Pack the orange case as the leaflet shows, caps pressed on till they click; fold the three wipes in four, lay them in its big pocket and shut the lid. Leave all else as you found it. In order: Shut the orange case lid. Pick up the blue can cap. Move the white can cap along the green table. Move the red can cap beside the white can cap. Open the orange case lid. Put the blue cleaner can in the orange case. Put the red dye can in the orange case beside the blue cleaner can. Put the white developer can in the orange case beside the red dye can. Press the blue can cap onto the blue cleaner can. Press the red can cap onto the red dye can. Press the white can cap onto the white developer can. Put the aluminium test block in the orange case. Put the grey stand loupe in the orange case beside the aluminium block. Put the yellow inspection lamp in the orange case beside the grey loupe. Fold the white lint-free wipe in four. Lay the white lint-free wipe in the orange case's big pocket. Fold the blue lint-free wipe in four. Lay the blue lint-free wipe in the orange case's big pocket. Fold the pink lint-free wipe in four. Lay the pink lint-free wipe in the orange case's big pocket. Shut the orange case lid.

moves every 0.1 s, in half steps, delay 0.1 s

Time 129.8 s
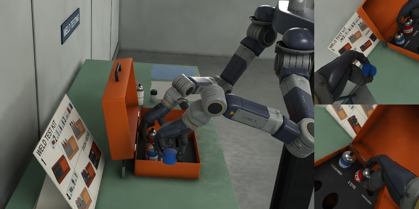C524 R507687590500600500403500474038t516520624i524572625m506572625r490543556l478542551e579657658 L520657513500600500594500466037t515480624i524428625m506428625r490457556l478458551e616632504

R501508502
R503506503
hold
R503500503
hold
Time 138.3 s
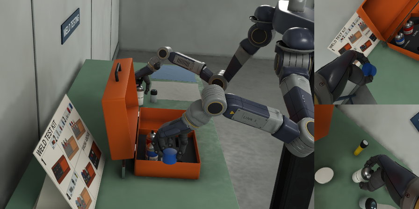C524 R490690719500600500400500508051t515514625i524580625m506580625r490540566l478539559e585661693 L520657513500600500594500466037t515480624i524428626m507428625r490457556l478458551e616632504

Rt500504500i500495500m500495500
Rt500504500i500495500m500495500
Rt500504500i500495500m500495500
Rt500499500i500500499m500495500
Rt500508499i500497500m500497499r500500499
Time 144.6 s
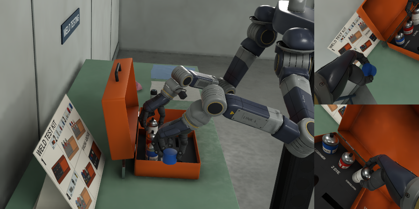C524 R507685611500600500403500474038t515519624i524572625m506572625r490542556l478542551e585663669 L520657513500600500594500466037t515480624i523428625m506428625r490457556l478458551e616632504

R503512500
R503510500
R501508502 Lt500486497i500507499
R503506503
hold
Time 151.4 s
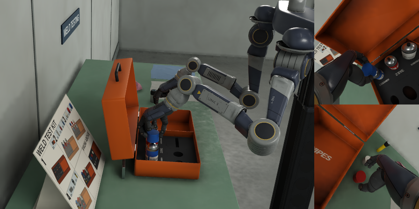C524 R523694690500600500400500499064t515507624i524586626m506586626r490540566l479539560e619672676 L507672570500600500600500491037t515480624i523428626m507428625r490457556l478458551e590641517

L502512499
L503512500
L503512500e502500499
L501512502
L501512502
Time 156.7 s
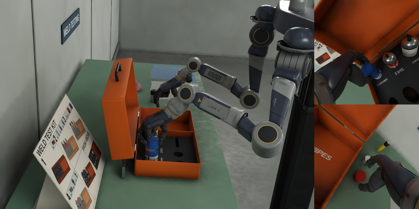C524 R523694690499600500400499499064t515507624i524586626m506586626r490540566l479539560e619672676 L507679570499600500600501491036t513481624i524430625m506430625r490457556l478458551e593644519

L503508500
L503496500
L501496502
L504496502
hold
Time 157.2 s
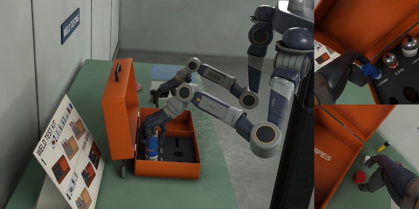C524 R523694690500600500400500499064t515507624i524586626m506586626r490540566l479539560e619672676 L507678570500600500600500491036t514480624i524429625m507429625r490457556l478458551e593644518

hold
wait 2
Lt502480496i499510498m499510497
Lt500499500i500501500m500501500
Lt500501500i500498500m500499500
Lt500502500i500497500m500497500
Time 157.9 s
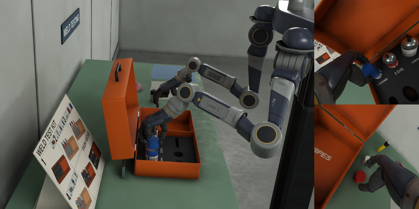C524 R523694690500600500400500499064t515507624i524586626m506586626r490540566l479539560e619672676 L507678570500600500600500491038t514482625i524429626m506429625r490457556l478458551e593644518

Lt500503500i500496500m500496500
L501500502t501506500i500493500m500492500r500501502l500501501
Lt501509500i499489500m500489500r500502506l501503503
Lt501506500i499491500r500501504l501503504
Lr500503504l501502505
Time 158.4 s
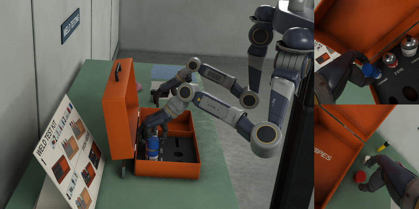C524 R523694690500600500400500499064t515507624i524586626m506586626r490540566l479539560e619672676 L507678570500600500600500491053t514488625i524421626m507420626r490458558l478459552e593644518

Li500499500r500501505
hold
Lt500499500l500500502
Lr500500502
Ll500500502
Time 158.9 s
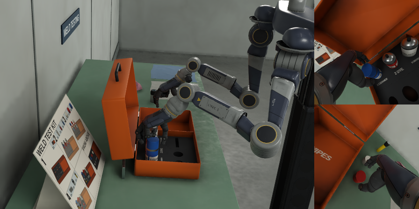C524 R523694690500600500400500499064t515507624i524586626m506586626r490540566l479539560e619672676 L507678570500600500600500491060t515491625i524416626m506415626r490460565l478461558e593644518

Lr500500501
R503500500t500503500i499499500m500499500 L503490500
R503504500t500510500i499495500m500495499r500500499l500500499 L503474500e488484492
R501506502t500503500i500499500m500498500r500501500l500501500 L502456496
R501508502t500511499i500494500m500494499r500500498l500500498 L504442489
R503510500t500497500i500501500m500500501r500500501l500500501 L507446471500502500500
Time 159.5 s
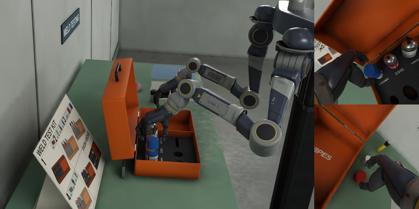C524 R523695690500600500400500499056t515513625i524583626m506583625r490540565l479539559e619672676 L507672569500600500600500491060t515491625i524416626m506415626r490460566l478461559e591640516

R503512500m500501500 L512462449500506500500
R503512500i500502500m500502500l500500501 L516478435500508500500
R503510500 L518486431500508500500e544488474
R503510500 L518490431500506500500e543486477
R503510500 L515492430500506500500e542490481
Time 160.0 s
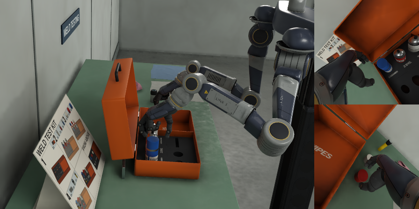C524 R523698690500600500400500499058t515511625i524583626m506583625r490540566l479539560e621672675 L511664554500600500599500485060t515491625i524416626m506415626r490460566l478461559e601636509

R503512500 L515490430500508500500e538492484
R501512502 L516490432500508500500e535492486
R501510502 L516490432500506500500e532490489
R501510502 L515490430500506500500e529490489
R503510500 L515490433500506500500
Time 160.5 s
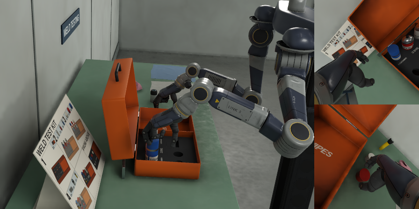C524 R523701690500600500400500499058t515511625i524583626m506583625r490540566l479539560e622672675 L514662537500600500598500480060t515491625i524416626m506415626r490460566l478461559e609634506

R503508500 L515492443500506500500
R501506502 L513492456500506500500
R501506502 L507494468
L505496481
hold
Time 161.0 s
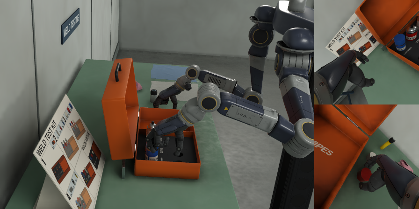C524 R523704690500600500400500499058t515511625i524583626m506583625r490540566l479539560e622672675 L517660522500600501597500475060t515491625i524416626m506415626r490460566l478461559e615633505

hold
hold
Rt500505500i500495500m500495500
hold
Rt500505500m500495500
Rt500504500i500495500m500495500
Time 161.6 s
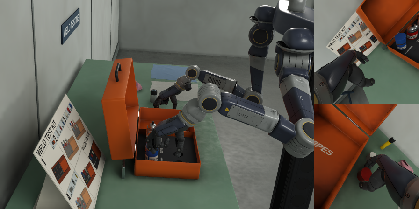C524 R523704690500600500400500499051t515514625i524580626m506580625r490540566l479539560e622672675 L517660521500600500597500475060t515491625i524416626m506415626r490460566l478461559e615633505

Rt500504500i500495500m500495500
Rt500504500i500495500m500495500
Rt500504500i500494500m500495500
Rt500499500i500494500m500499500
Ri500494500m500501500
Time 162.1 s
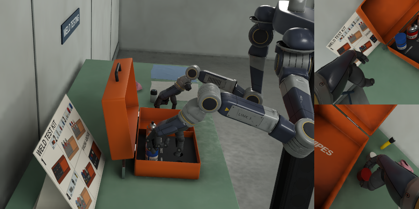C524 R523704690500600500400500499040t515518625i524572626m506573625r490540566l479539560e622672675 L517660521500600500597500475060t515491625i524416626m506415626r490460566l478461559e615633505

Rt501514497i499494498m500494498r500500499l500500499
Rt502529493i499490497m500488496r500500497l501500497
Rt502527494m500489497
Ri499489497r500500497
Rt502525493i498488497m499488496r500500497l501500497
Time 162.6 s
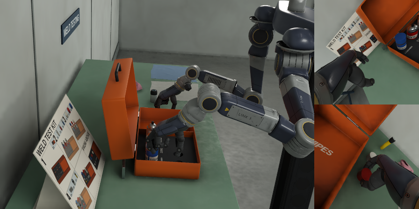C524 R523704690500600500400500499036t515521624i524571625m507572625r490540564l479539557e622672675 L517660521500600500597500475060t515491625i524416626m506415626r490460566l478461559e615633505

Rt502525493i498487497m499487496
Rt502526493r500500497
Rr500500497l500500498
R503488503t502528492i499486497m500487496l500500498
R503468503t502528491i499486496r500501497l500500498
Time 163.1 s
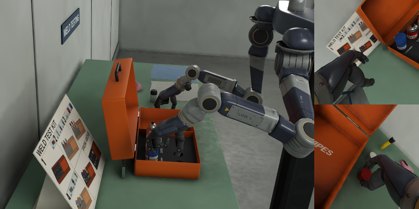C524 R523704690500600500400500499035t515521624i523570625m506571625r491540560l479539554e622672675 L517660521500600500597500475060t515491625i524416626m506415626r490460566l478461559e615633505

R501442502t502529491m500486495l500501498
R500420500t503530491i498485496
R501408502m499485495r499501499 L503498500
R501406502t503533488i498484495m499484494l500501499
R502408496t503534488i498483495r499501499
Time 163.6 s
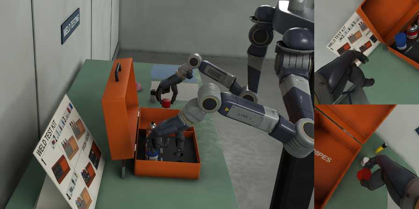C524 R523687690499600500400499500034t515522624i524570625m507571625r491541557l479540552e616672677 L517660521500600500597500475060t515491625i524416626m506415626r490460566l478461559e615633505

R500410487r500502499
R495426465500496497500m499483494l500501500
R490454435500492497500e456488513
R488476417500492500500e473492505
R486488411498492501500
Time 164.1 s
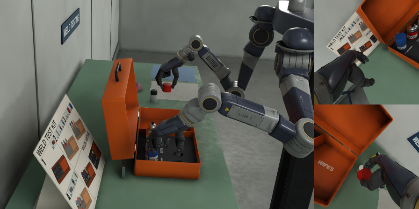C524 R522666682500600501400500497034t515522624i524570625m506571625r490543556l478542551e602669682 L517660521500600500597500475060t515491625i524416626m506415626r490460566l478461559e615633505

R486492408498490501500
R487494409500490500500
R486492411499492498500
R486492411499492498500
R486494411498490501500
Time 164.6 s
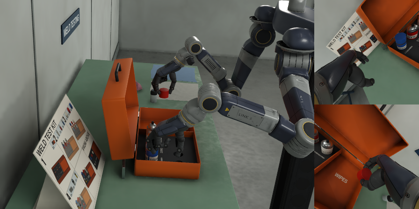C524 R518664656501600501401501489034t515522624i524570625m506571625r490543556l478542551e594667679 L517660521500600500597500475060t515491625i524416626m506415626r490460566l478461559e615633505

R487494409498492501500 L503498503
R487496409498494501500
R487498409498494501500
R487500409500494500500
R487500409500494500500
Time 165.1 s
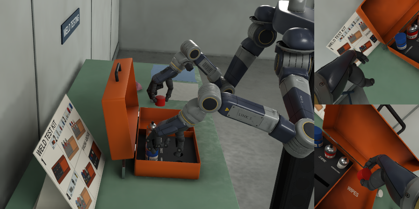C524 R513663631501600500402501482034t515522624i524570625m506571625r490543556l478542551e584663673 L517660521500600500597500475060t515491625i524416626m506415626r490460566l478461559e615633505

R487500409498494501500
R488500411
R488502411498496501500
R488502411498494501500
R489508418
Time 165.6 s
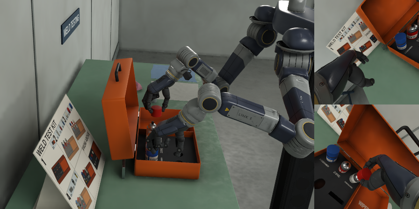C524 R509664605501600501403501477034t515522624i524570625m506571625r490543556l478542551e575656662 L517660521500600500597500475060t515491625i524416626m506415626r490460566l478461559e615633505

R490522435498496501500
R495532460
R498532486
R503524500
R504510505
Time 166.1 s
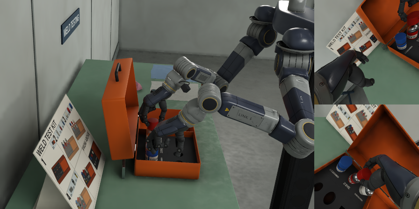C524 R507670590501600500403501474034t515522624i524570625m506571625r490543556l478542551e573652655 L517660521500600501597500475060t515491625i524416626m506415626r490460566l478461559e615633505

hold
hold
R501502502
R503506503
R503510503t504535488
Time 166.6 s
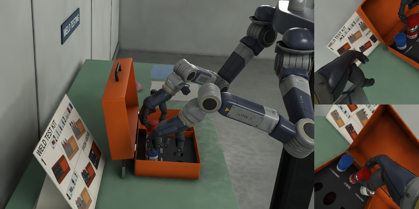C524 R507672590500600500403500474035t515521624i524570625m506572625r490543556l478542551e574653656 L517660521500600500597500475060t515491625i524416626m506415626r490460566l478461559e615633505

R503512503
R503514503
R504514502
R504512502
R504512502
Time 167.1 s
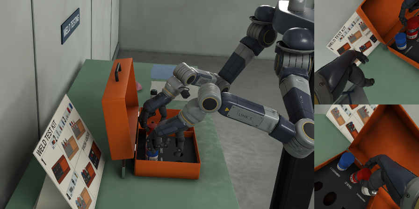C524 R507675590500600500403500474036t516521624i524570625m506572625r490543556l478542551e575654657 L517660521500600500597500475060t515491625i524416626m506415626r490460566l478461559e615633505

R503514503
R501514502
R501514502
R503518503
R502522506
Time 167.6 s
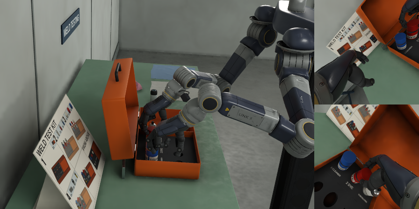C524 R507678590500600500403499474036t516520624i524570625m506572625r490543556l478542551e576655657 L517660521500600500597500475060t515491625i524416626m506415626r490460566l478461559e615633505

R502524506
R502526506
R504528505
hold
hold
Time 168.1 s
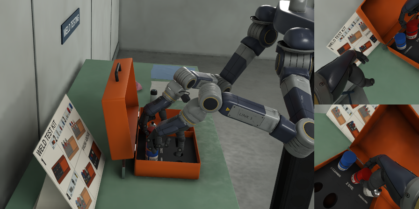C524 R507679590499600499403499474036t516520624i524570625m506571624r490543556l478542551e577655657 L517660521500600500597500475060t515491625i524416626m506415626r490460566l478461559e615633505

R504524507
R504520507
R505514506
R505506506
R504500505
R504496505
R504490505
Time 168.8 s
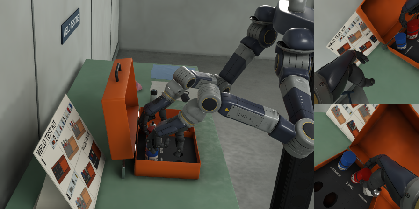C524 R507678590500600500403500474036t516520624i524570625m506571625r490543556l478542551e576655657 L517660521500600501597500475060t515491625i524416626m506415626r490460566l478461559e615633505

R504486505
R504486502
R503490500
hold
R503496503
